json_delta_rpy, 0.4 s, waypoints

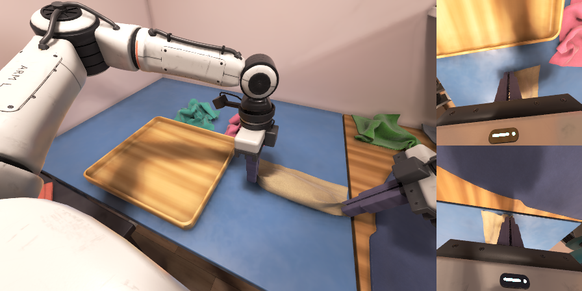R 470 -96 25, -5 40 -91, -99 -13 0, 3. L 443 127 21, 1 -9 -100, 99 12 0, 3. Base. Head 32 42. Camera 141 44 398, 63 39 -67, 53 -85 0

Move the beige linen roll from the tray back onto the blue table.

{"right": {"position": {"x": 0.0, "y": 0.0, "z": -3.0}, "grip": 0.00}, "left": {"position": {"x": 0.1, "y": 0.0, "z": -2.4}, "grip": 0.00}, "head": {"pan": 0.2, "tilt": 0.0}}
